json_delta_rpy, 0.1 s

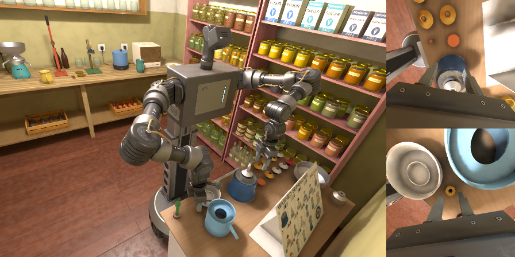R 425 -267 915, 4 9 -99, 90 -43 0, 35. L 461 85 1030, 0 0 -100, 93 -38 0, 60. Base. Camera 817 -680 1685, -64 54 -55, 59 80 11

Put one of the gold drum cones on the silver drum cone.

{"left": {"position": {"x": 1.3, "y": 18.8, "z": -10.5}, "rotation": {"roll": 0.1, "pitch": -0.2, "yaw": -1.4}}}
